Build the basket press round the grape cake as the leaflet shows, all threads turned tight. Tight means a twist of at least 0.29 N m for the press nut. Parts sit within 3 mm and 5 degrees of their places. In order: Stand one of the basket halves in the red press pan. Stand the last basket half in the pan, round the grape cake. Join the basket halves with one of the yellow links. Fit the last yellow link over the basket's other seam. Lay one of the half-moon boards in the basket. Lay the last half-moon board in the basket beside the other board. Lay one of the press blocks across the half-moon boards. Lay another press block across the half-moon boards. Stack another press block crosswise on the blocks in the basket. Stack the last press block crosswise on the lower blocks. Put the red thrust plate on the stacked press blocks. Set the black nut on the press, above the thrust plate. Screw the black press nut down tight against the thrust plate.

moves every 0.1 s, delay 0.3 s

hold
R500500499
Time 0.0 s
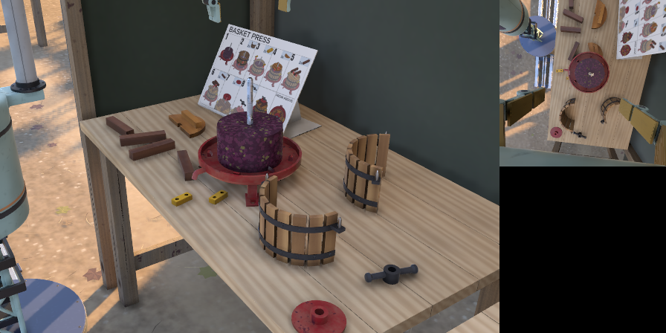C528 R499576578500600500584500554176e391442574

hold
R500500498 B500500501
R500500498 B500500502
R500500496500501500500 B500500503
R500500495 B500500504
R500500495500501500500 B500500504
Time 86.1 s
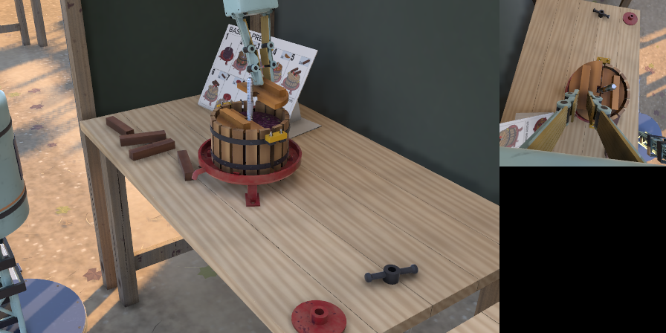C528 R508625610518594472416499445021e415460611

R500500500
hold
hold
R493503496
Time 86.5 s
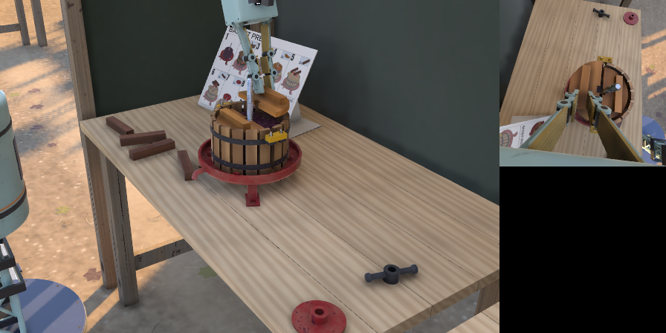C528 R507628610519594471416500445021e416461611

R488507492
R489511492
R495514496
R499517499500500500500
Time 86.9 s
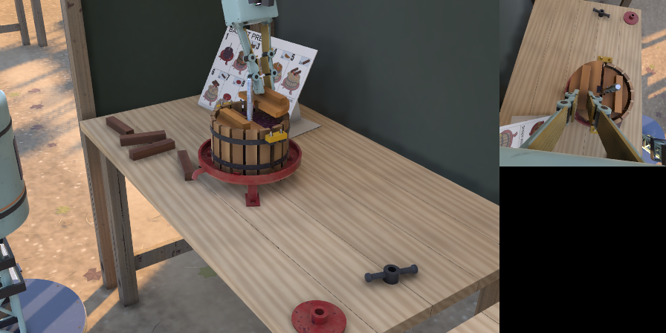C528 R506629609519594471416500445021e416461611

R500517500500500500500
R499515500
R500512501
R500506501
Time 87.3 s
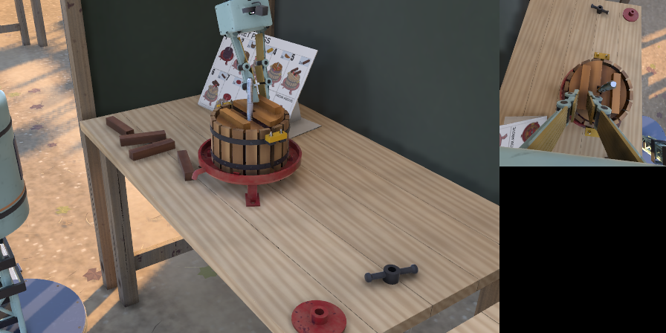C528 R504636607519594471416500445021e419463611

hold
R500501500
hold
R500501500500500500512
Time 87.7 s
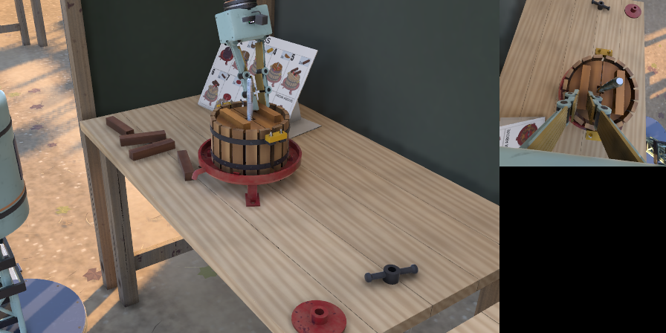C528 R504639607519594471416500445021e421465612

hold
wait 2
R500499500
R500492500
R499483500500500500513
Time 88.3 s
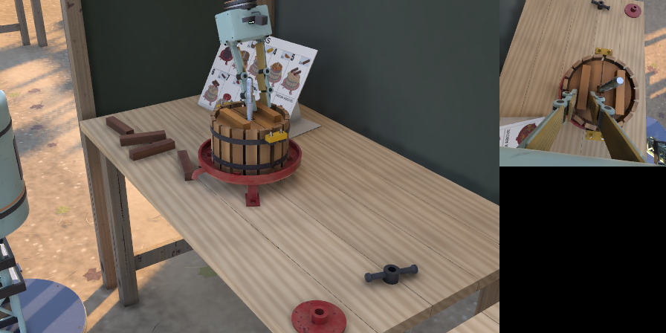C528 R504640607519594471416500445033e421465612

R496475500
R491473501
R478477502500502501500
R465483504500504501500
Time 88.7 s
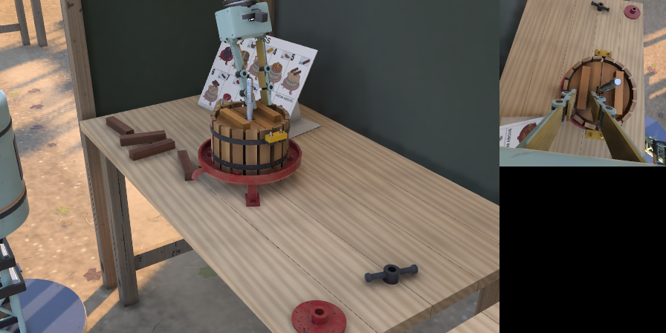C528 R504635607519594471416501445046e417461611

R454492505500506501500
R448499506500507501500
R446506507500507501500
R446511506500507502500
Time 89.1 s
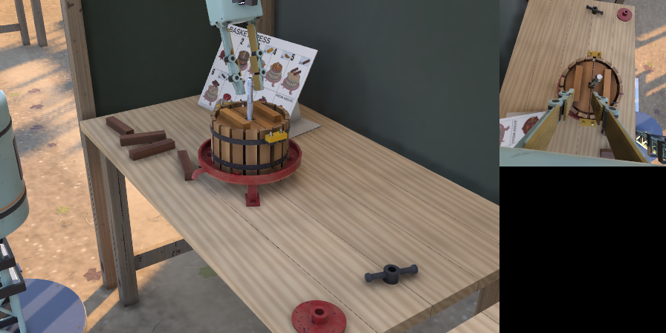C528 R493626608519594471415501448046e406453611

R450518506500507502500
R455526505500507502500
R461536504500507502500
R467543503500507502500
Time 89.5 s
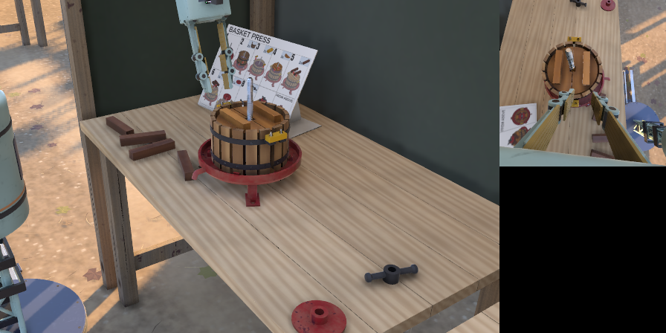C528 R471629611517594470410502456046e399449615

R474549502500507502500
R481551502500507502500
R488551502501506502500
R492546501501505501500
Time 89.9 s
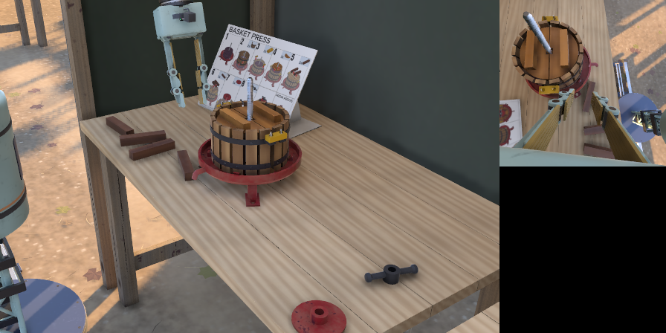C528 R456644613514594468406502465046e406457623

R495537500501504501500
R497527500
R499517500
R499511500
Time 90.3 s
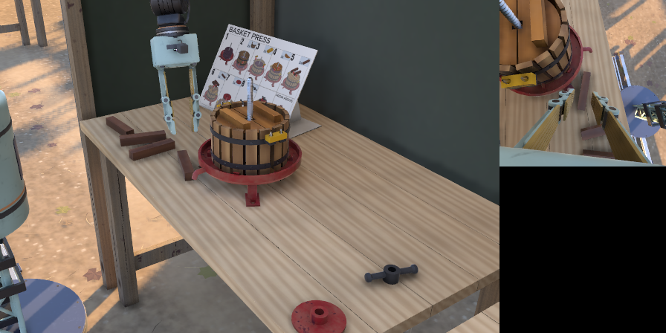C528 R452664614510594466404500473046e420471631

hold
R500501500
hold
hold
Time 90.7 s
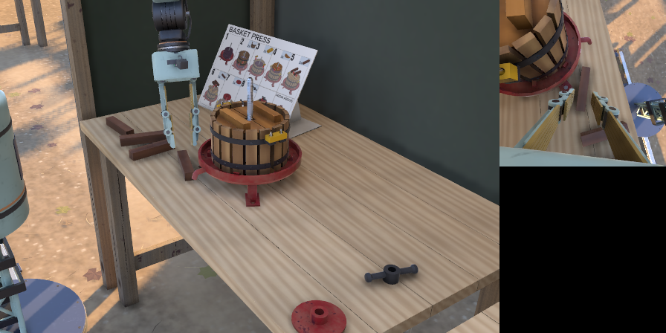C528 R451671614509594467403500474046e424476633

R500506500
R500513500
R500521501
R500523501
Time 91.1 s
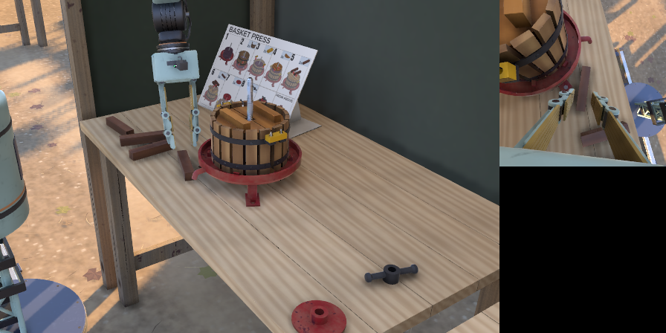C528 R451672614509594467403500474046e425476633

R500520501
R500514500
R500507500
hold
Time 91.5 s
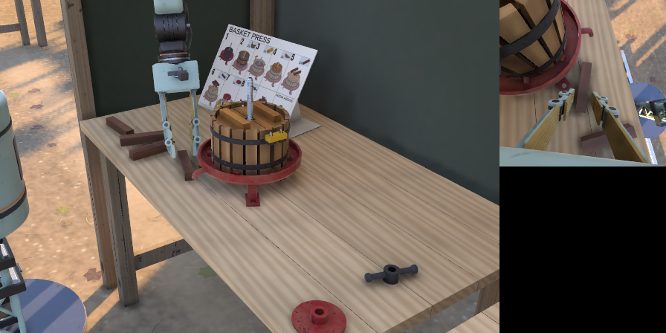C528 R451681614508594467403499474046e431484636

hold
hold
R500499500500500500460
R500500500500500500460
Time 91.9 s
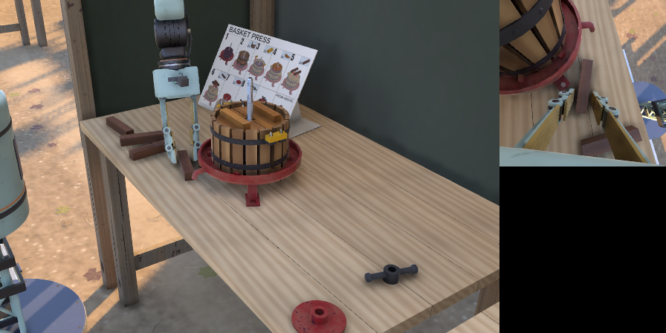C528 R451682614509594467403500474046e432486636

R500500500500500500460
R500500500500500500460
R500500500500500500469
hold
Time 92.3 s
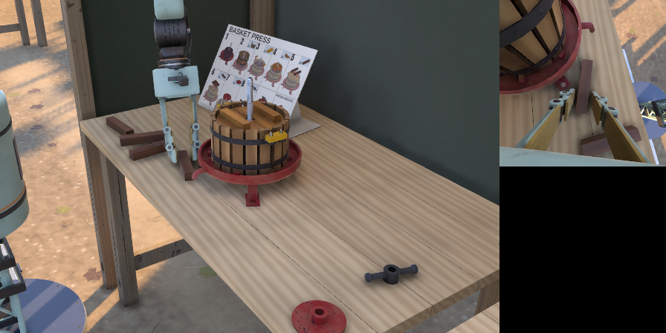C528 R451682614509594467403500474031e432486636

R500495500
R500486500
R501473500500502500500
R502461499501505500500
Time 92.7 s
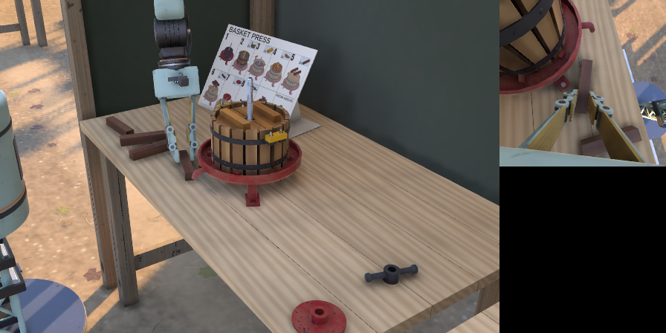C528 R451682614509594467403500474027e431485636

R504453498501509500500
R507452496502512500500
R511452496502515500500
R514449494502517501500
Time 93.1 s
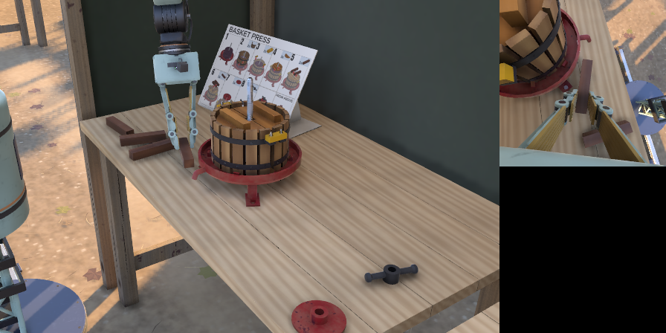C528 R452667614508594468402501480027e422472630

R518447493502518501500
R522448491501518501500
R527451490501518501500
R530453488500518501500
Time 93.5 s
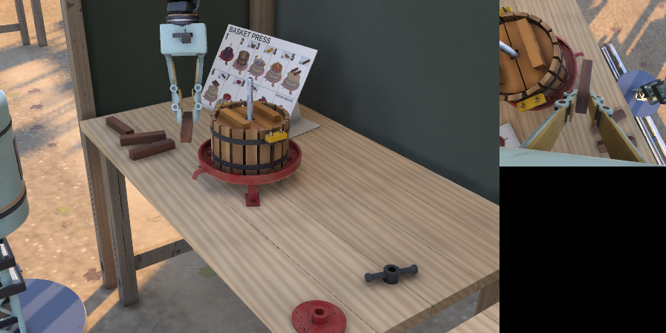C528 R457646611500596471400501503027e411458618

R534455486500518500500
R537458485499518500500
R540460484499518500500
R542463484498518501500
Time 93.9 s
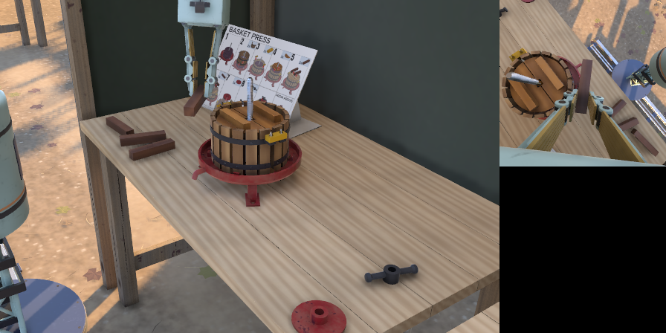C528 R469626607492596474404500528027e406452608

R543466482498517501500
R546472482498517501500
R546478481498517500500
R544489482497516500500
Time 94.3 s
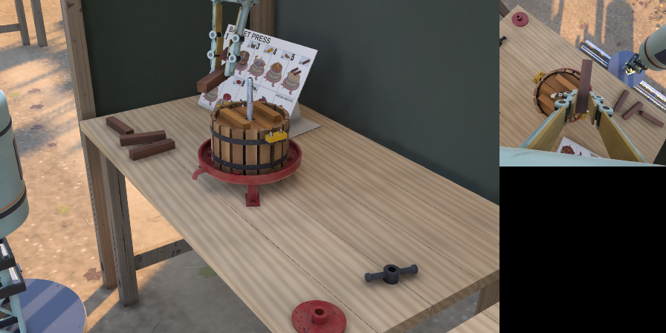C528 R486610600484596477415498552027e410454601

R540501483497514500500
R534516487497512500500
R527528489497512500500
R519540492497512500500
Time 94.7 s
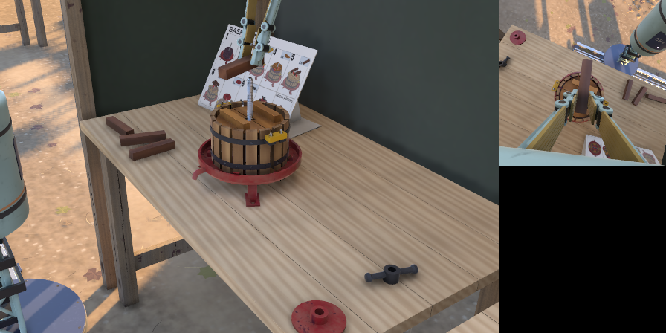C528 R503604593477595480429498570027e422463596

R513545494497512500500
R507540497498508500500
R502529499499504499500
R500518499
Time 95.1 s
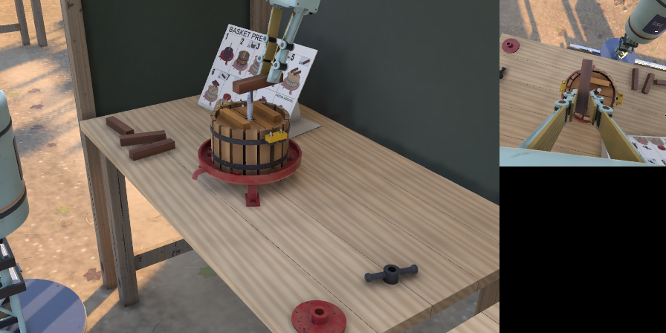C528 R512618590471594481442499581027e436477595

R500511499
hold
hold
hold
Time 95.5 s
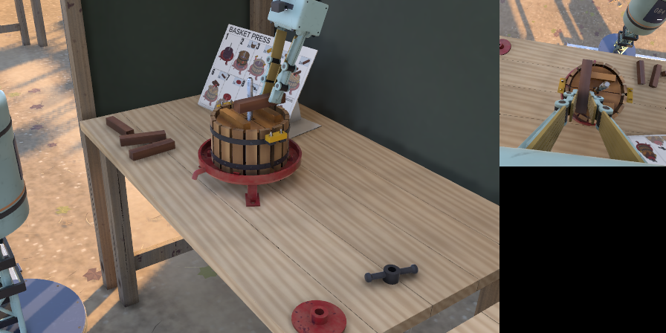C528 R513627589471594481445500583027e440481595

R498504503
R496509505
R496512504
R498512502
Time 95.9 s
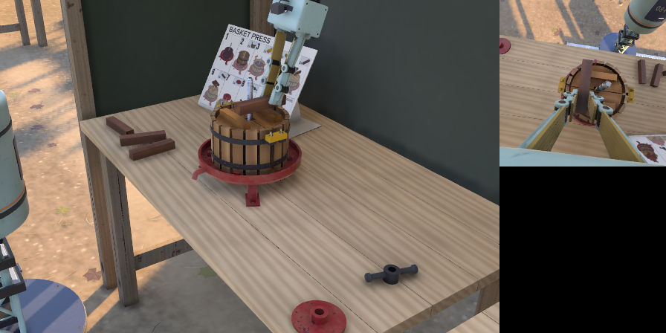C528 R513628589472594481445500583027e440481595

R499510501
R500508501
R500504500
hold
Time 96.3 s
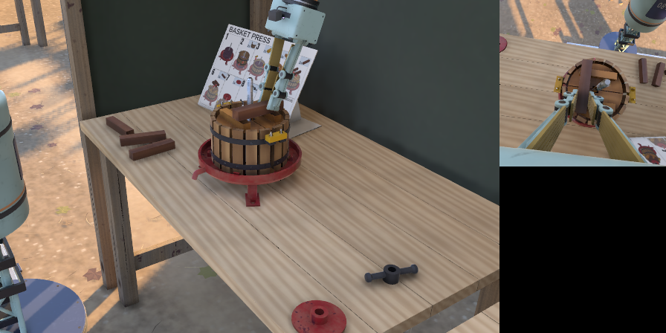C528 R511633591471594481445500583027e442483596

hold
R500501500500501500513
hold
hold
hold
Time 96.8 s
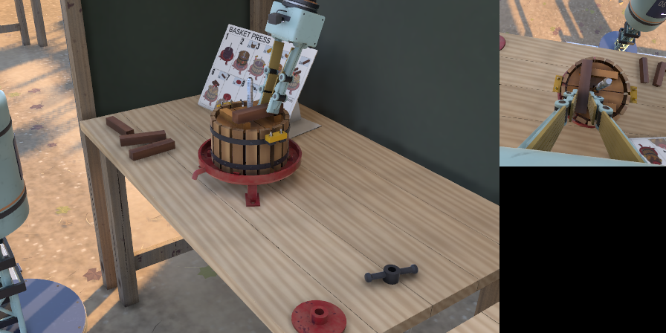C528 R511634591471594481445500584027e442483596

hold
hold
R500495500
R500487500
R500476500
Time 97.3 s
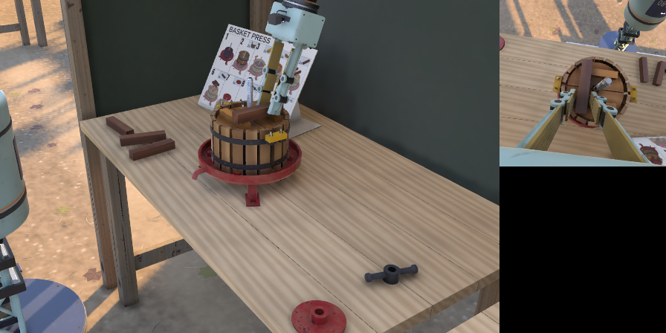C528 R511634591471594481446500584040e442484596

R500466500
R499457501500499500506
R498449501
R498444501
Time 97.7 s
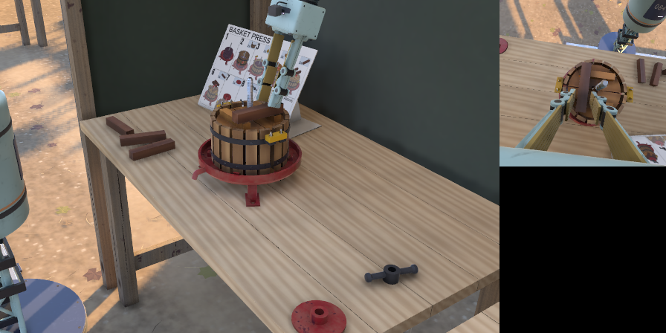C528 R511625591472594481446500584040e438479595

R498443501
R496444503
R494444504
R491445505
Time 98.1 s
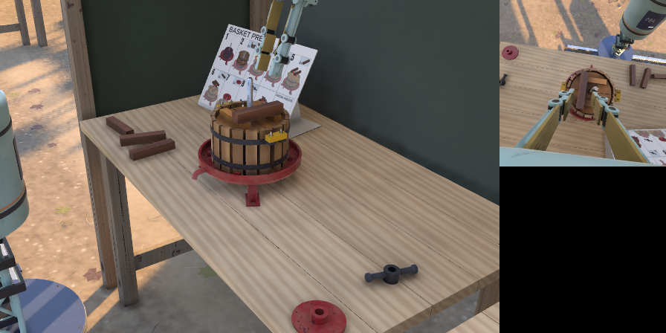C528 R511603591473594481445500583046e429469594

R488447507500499501500
R484453509
R479463511
R475479514499500502500
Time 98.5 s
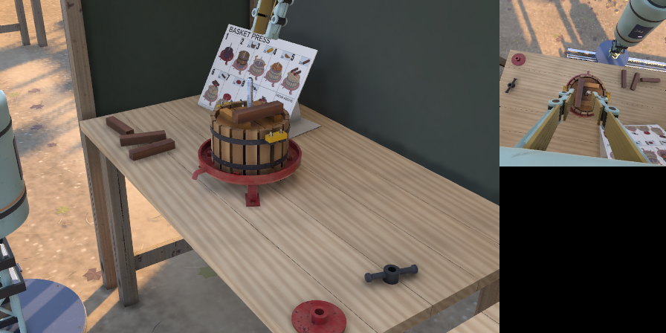C528 R507580593473595481444501583046e419460595

R471494516
R468510519
R465524520
R463533521
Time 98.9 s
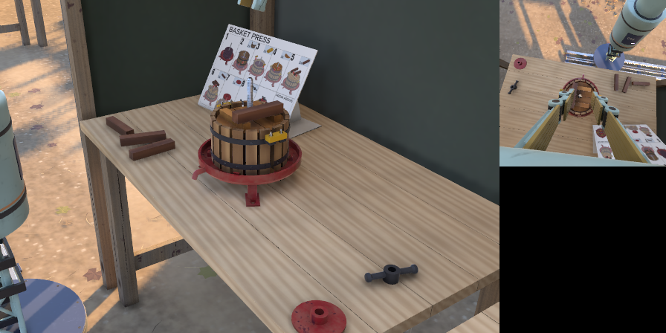C528 R497570599473594481444501583046e409453597

R463537520501499501500
R465539519
R466541519
R468542519
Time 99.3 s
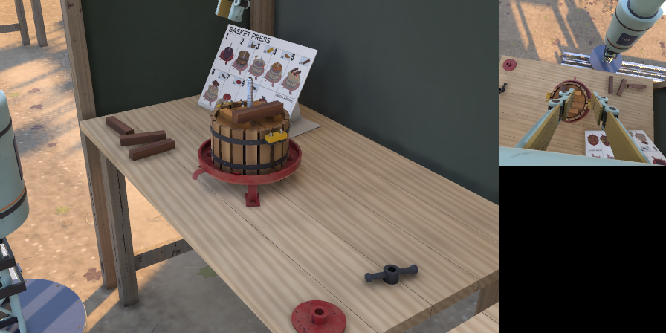C528 R482582607473594480443501582046e403449601

R468542518
R470544517501500500500
R470545517
R471545516501499501500
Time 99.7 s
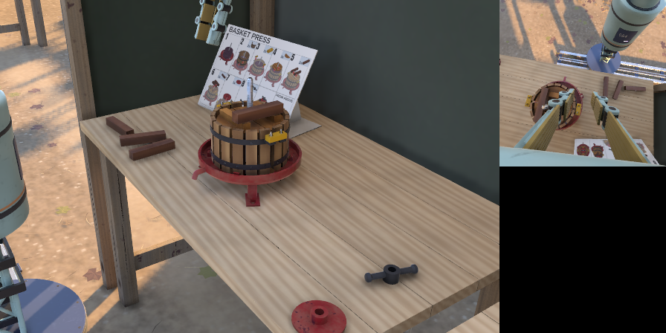C528 R469600615473594479443501582046e402449606

R472546516
R473546515
R473547515
R474547515502500499500
